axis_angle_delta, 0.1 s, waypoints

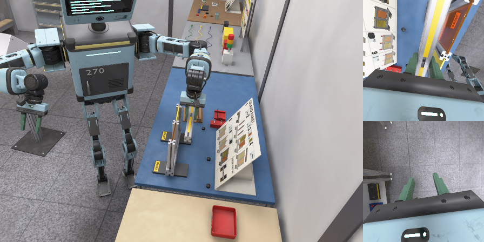R 407 -386 229, 33 -34 -88, -36 -91 21, 48. L 581 305 256, 0 -1 -100, -50 -87 0, 29. Base. Camera 1479 -177 1043, -70 34 -63, 39 92 6

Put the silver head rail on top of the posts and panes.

right position: 0.0 0.0 0.0; rotation: 0.73 0.67 -0.10 0.8
left position: -3.0 -5.6 0.9; rotation: -0.14 0.23 -0.96 0.6; gripper: 0.0
base: 0.0 0.0 0.0
